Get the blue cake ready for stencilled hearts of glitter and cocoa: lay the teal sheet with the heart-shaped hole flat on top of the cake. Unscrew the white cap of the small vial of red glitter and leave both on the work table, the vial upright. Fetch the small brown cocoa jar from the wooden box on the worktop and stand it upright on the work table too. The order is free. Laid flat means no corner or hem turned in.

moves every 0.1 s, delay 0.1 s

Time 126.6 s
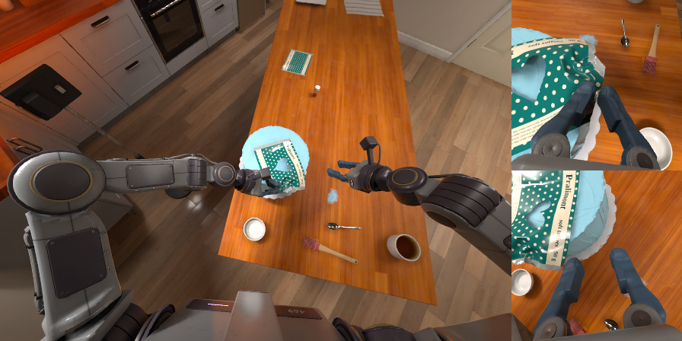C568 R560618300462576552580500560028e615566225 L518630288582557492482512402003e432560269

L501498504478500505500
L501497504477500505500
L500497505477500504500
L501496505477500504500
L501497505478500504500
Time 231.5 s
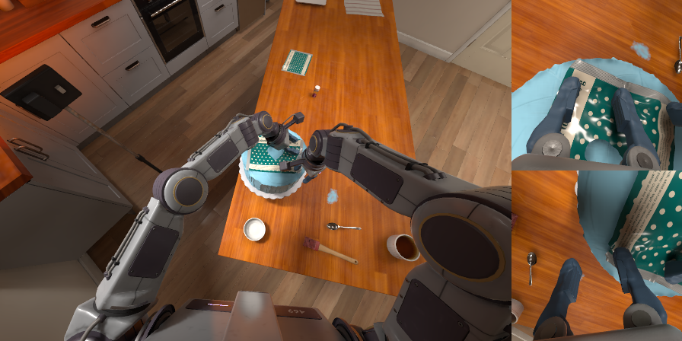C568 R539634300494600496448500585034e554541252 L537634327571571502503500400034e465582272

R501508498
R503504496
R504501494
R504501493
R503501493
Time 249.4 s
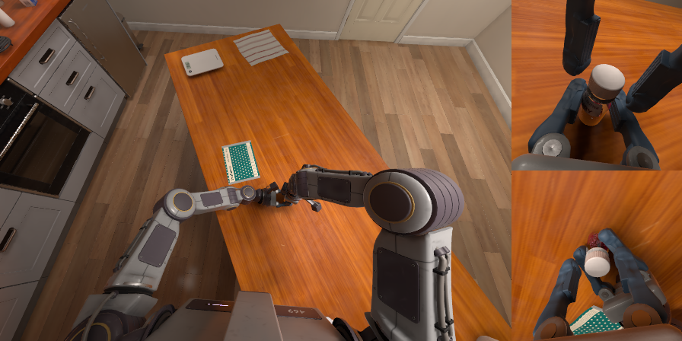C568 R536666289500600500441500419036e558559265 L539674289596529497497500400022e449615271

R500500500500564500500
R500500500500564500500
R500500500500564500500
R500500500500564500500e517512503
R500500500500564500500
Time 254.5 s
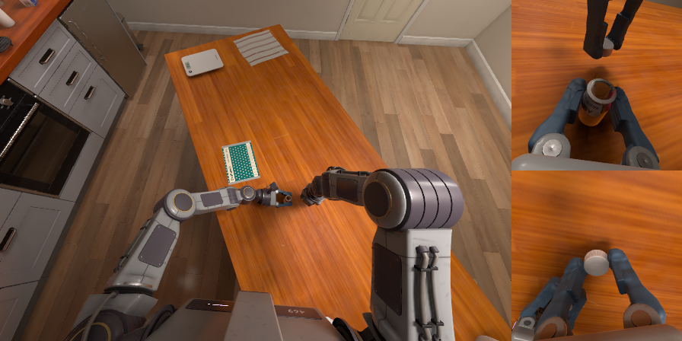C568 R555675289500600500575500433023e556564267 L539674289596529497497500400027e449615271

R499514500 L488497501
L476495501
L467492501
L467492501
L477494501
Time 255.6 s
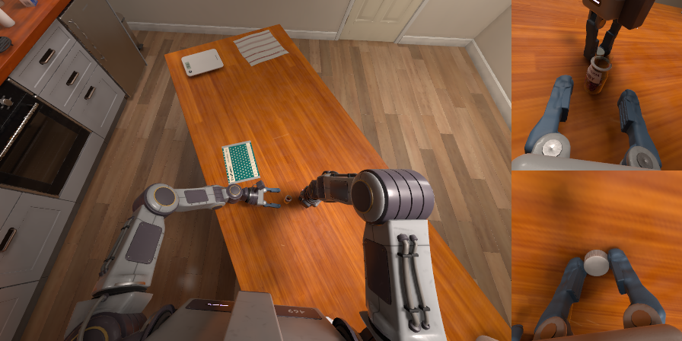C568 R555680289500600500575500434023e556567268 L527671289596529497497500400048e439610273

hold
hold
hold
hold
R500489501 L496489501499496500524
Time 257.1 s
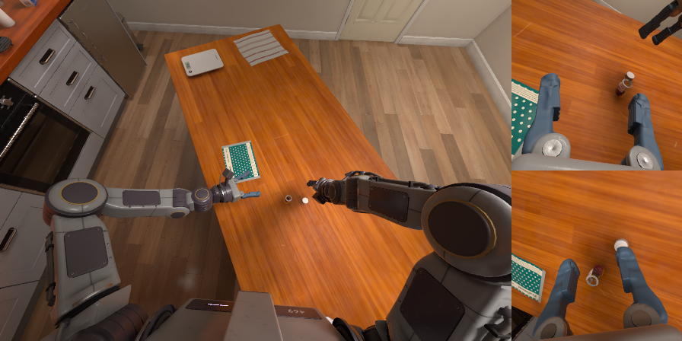C568 R558646296494591541574532440040e562540252 L495643301581536546552493415072e408584267

R505464513521500503500 L450477520496479501500
R506463512521500503500 L449477520497479501500
R506463512521500503500e519487478 L449477520497479502500
R506463512521500503500e521489479 L449477520497479502500
R506463513521500503500e522492480 L449476520497478502500
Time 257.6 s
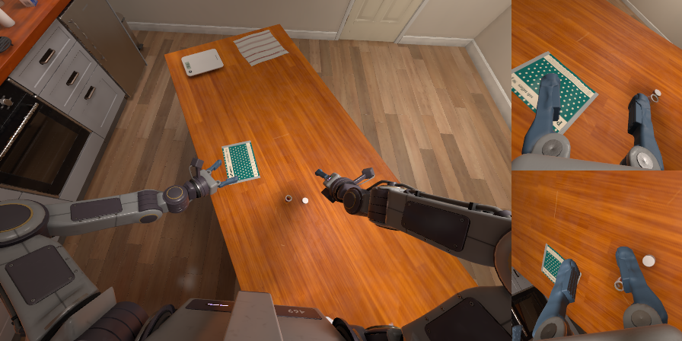C568 R560631301491576565572550452040e569533243 L476634308564540565574491433072e394576253

R505469511518501502500e518494484 L448476520497478502500
R503482506e511498491 L448477520496478502500
Re505500497 L448477520496478502500
L447477520496478502500
R500499501501500500500 L456480516497482502500
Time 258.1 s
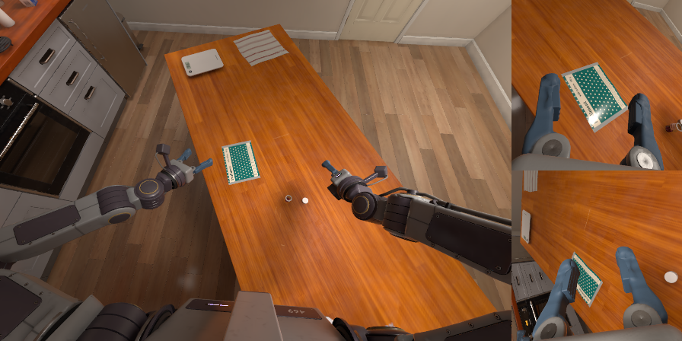C568 R561623303490565576571558460040e573531238 L451622317537546581592490463072e386573239

L473488509
R500500500 L489495504499495501500
hold
hold
hold
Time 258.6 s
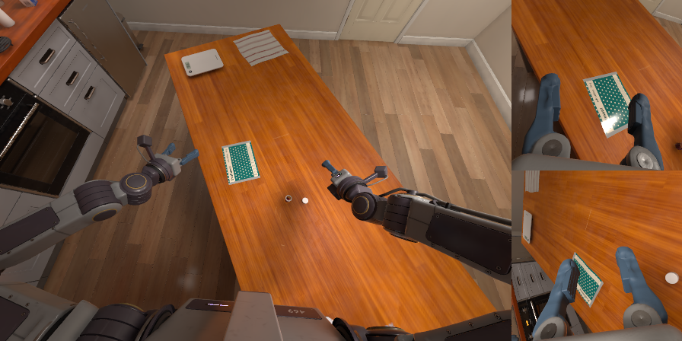C568 R561623303490564576571558460040e573531239 L447620319531547583595491469072e385572236

hold
B500503501
B501508502
B501512502
B502516503
B502519504
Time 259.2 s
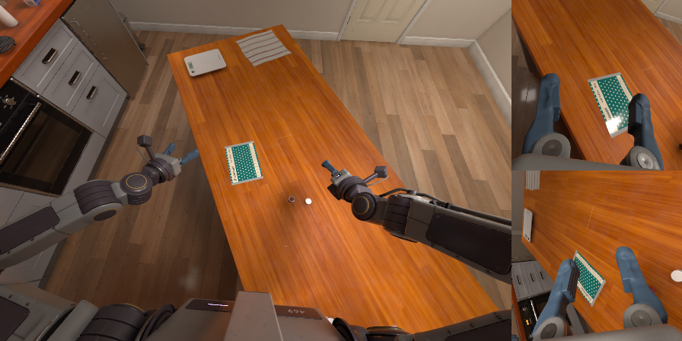C569 R559626299490564576571558460040e571534234 L445623314531547583595491470072e383575232

B503523505
L499500500 B503527506
B504531507
B504534507
B504537508
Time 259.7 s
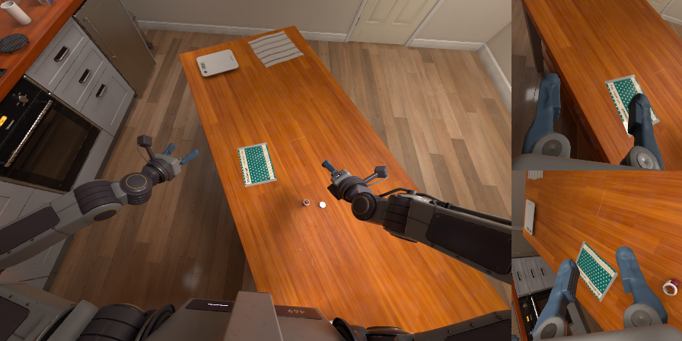C569 R549624303490564576571558460040e561532238 L434620318531547583595491469072e373573235

B504541508
R500500500 B505545509
B506548510
B506551511
B506553511
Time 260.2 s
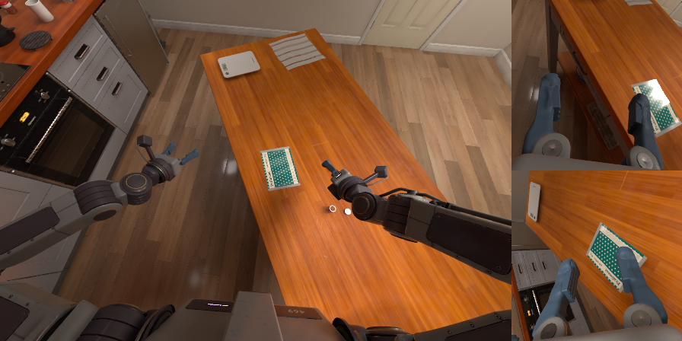C569 R552625302490564576571558461040e564533237 L437622317531547583595491470072e376574234

B506556512
B506559513
B506562513
B507564513
B507566514
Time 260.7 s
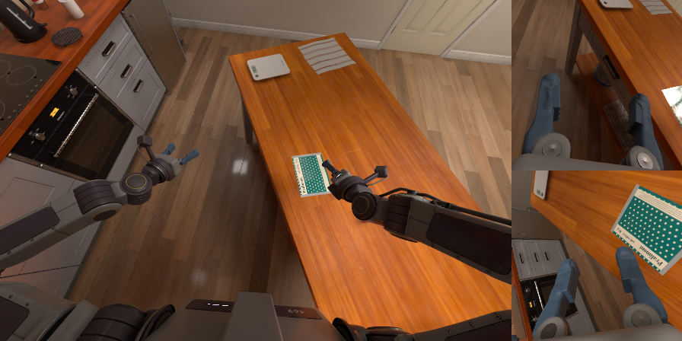C568 R547623303489564576571558461040e563531237 L431620316530547583595491471072e375572233

B507568514
B507570515
B508571515
B508572515
B508574515
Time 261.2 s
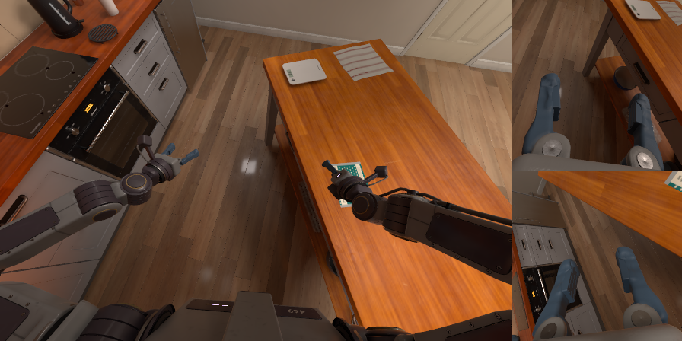C569 R551624300489564576571558461040e563532235 L436620314531547583595491470072e375573231

B508575516
B508576516
B508576516
B508577516
B508577517
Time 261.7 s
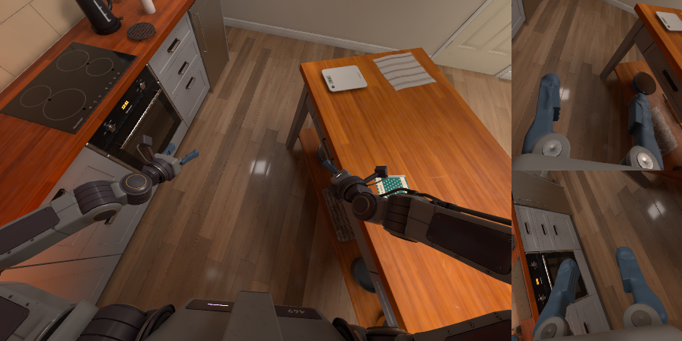C569 R553624303488564576572558462040e566532238 L437621316529547583595491471072e378573232

B508577517
B508577516
B508577516
B508576516
B508575516
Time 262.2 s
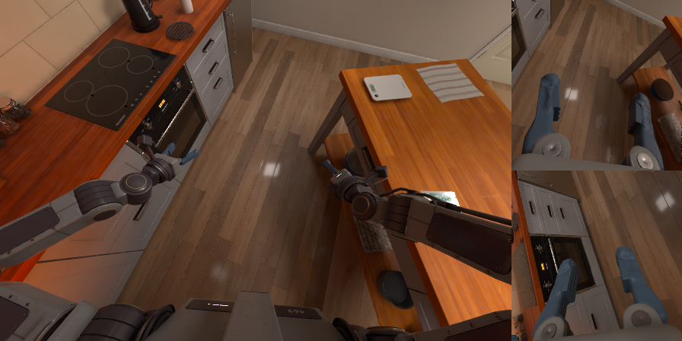C569 R545625304488564576572558462040e563533238 L430622316529547583596491472072e375575232

B508573515
B508572515
B508571515
B507570515
B507568514
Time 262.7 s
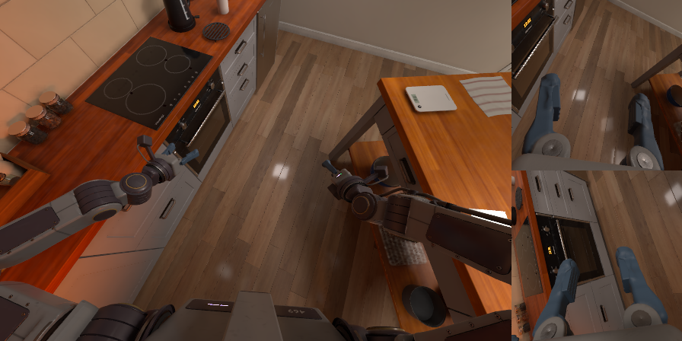C569 R546624302489564576571558461040e563532236 L431621316531547583595491470072e375573233

B507566514
B507564514
B507561513
B506559512
B506556512
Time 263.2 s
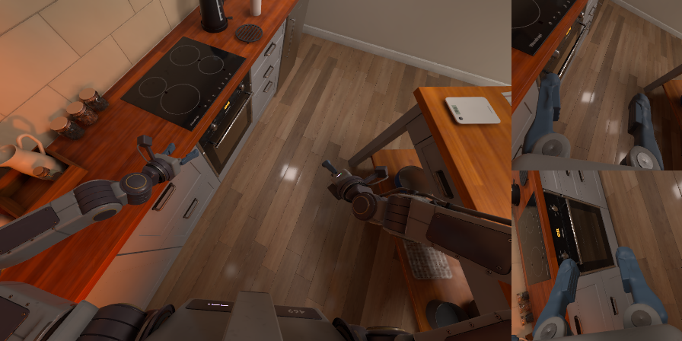C568 R551625302490564576571558461040e564533237 L436622317531547583595491470072e376574234

B506554511
B506551511
B505547510
B505544509
B505541508
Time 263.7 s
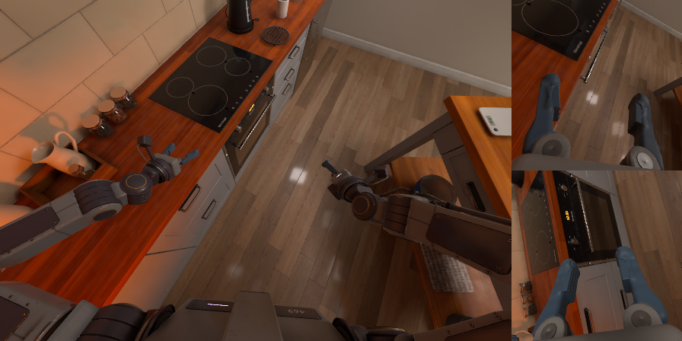C569 R555625301489564576571558461040e567533236 L440621316531547583595491470072e379574233

B504538508
B504534508
B503530507
B503526505
B503523504
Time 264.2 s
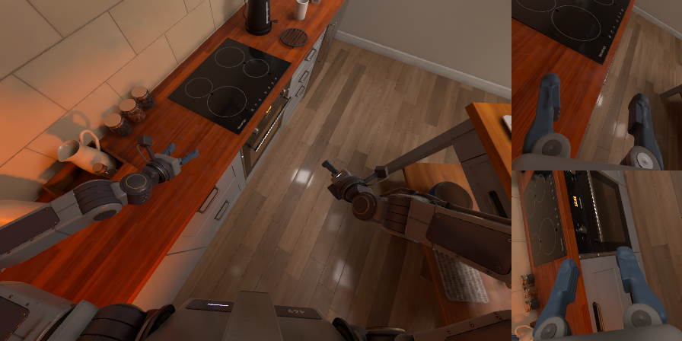C569 R557625299489564576571558461040e569533235 L441622314530547583595491470072e381574230

B502519504
B502515504
B501511503
B501507501
hold
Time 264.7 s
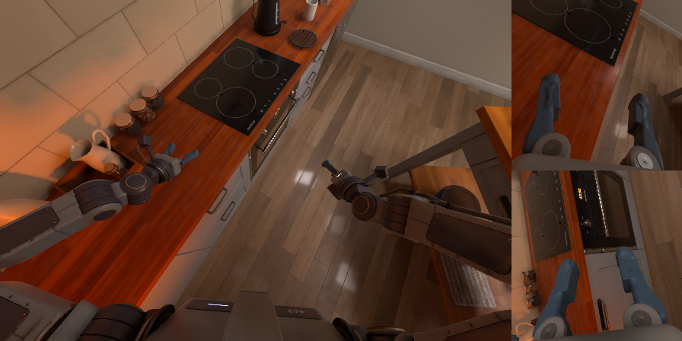C570 R556627296490564576571558460040e568535231 L441623312532547582595491469072e380576230

hold
hold
hold
hold
L484504498499493500500
L468508497498485501500
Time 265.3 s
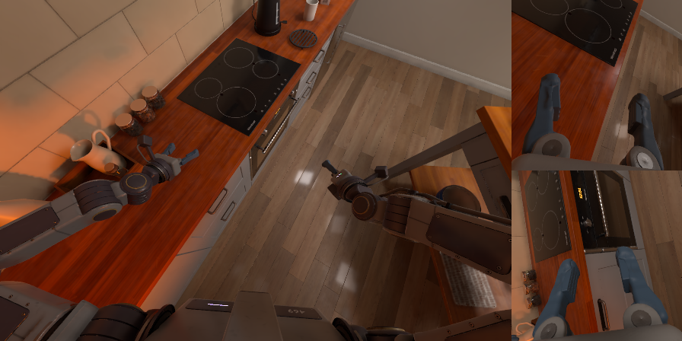C570 R557627296490564576571558460040e569535231 L442624312531547582595491469072e380576229

L455511495497479501500
L453512495497478501500
L452512495496477501500
L452512494496477501500
L451512494496477501500
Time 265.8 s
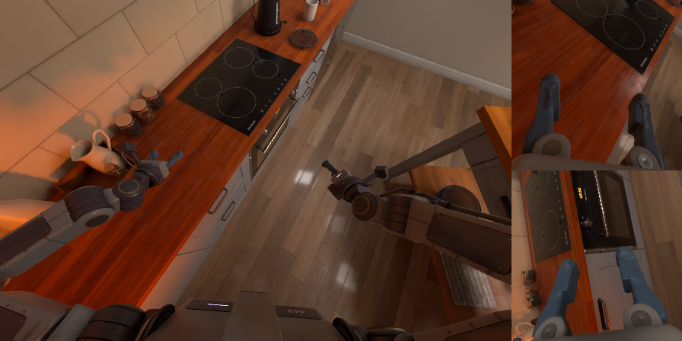C570 R557627296490564576571558460040e569535231 L421629310503552585600491502072e377583222

L451513494497477501500
L451513494497477501500
L451512493497477501500
L451512493496477501500
L452512493496477502500
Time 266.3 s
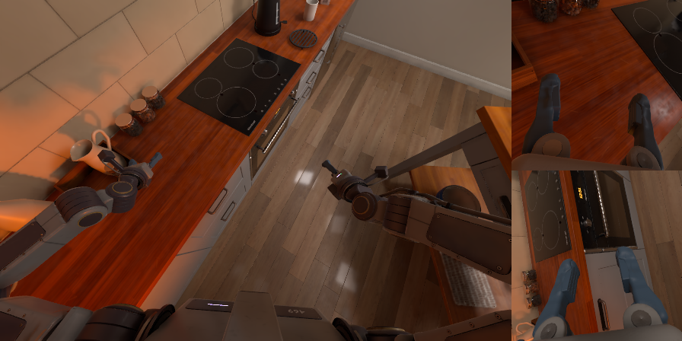C570 R557627296490564576571558460040e569535231 L402634307477555580595492532072e376586219

L451512493496477502500
L451511493497477502500
L451511492497477501500
L452511492496477501500
L452512492496477501500
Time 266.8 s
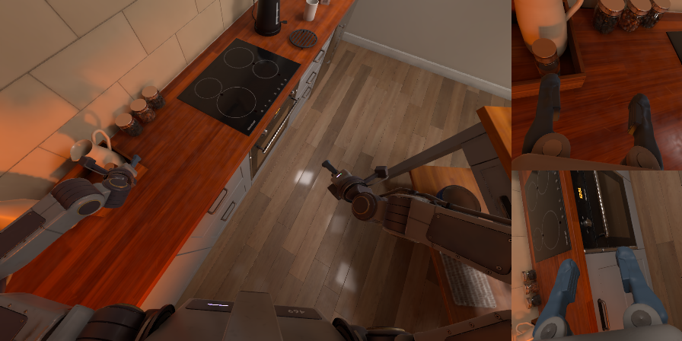C570 R557627296490564576571558460040e569535231 L381639304452559565579496561072e378581224

L455511493496478501500
L469507495498484501500
L484503497
hold
L499500499
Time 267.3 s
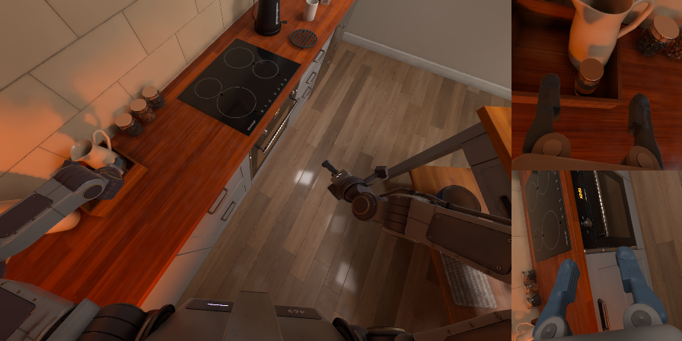C570 R557627296490564576571558460040e569535231 L367643302438560550562499578072e381578230

hold
L499502501500500501487
L492516506
L484530512
L479540516
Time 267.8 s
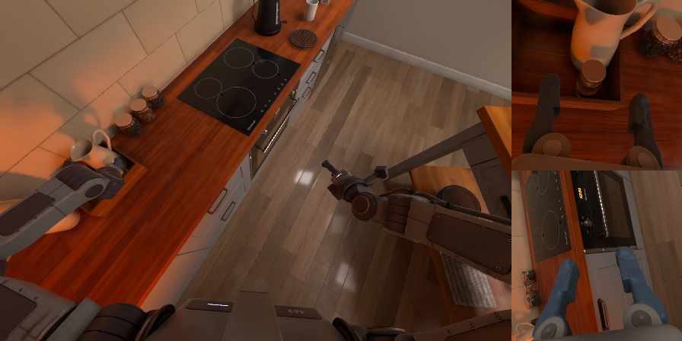C570 R557627296490564576571558460040e569535231 L366645303437560549562500579071e382578233

L479541517e508517519
L482534514500501499500e505519515
L486526511e503518510
L488520509e504513509
L490517508e504512508
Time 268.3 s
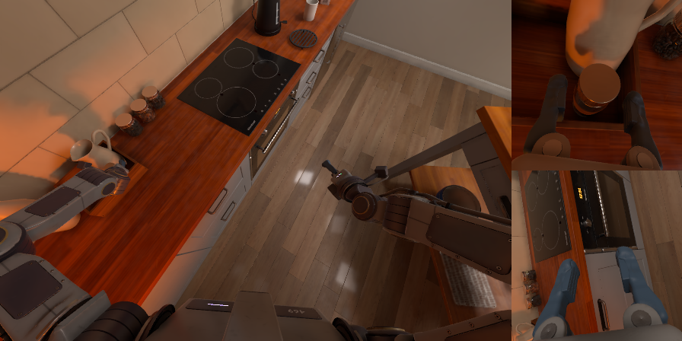C570 R557627296491564576571558460040e569535231 L357661310437560549562500579059e385585241

L493512505e504507507
Le502503504
hold
L500500501500500500460
L500500501500500500460
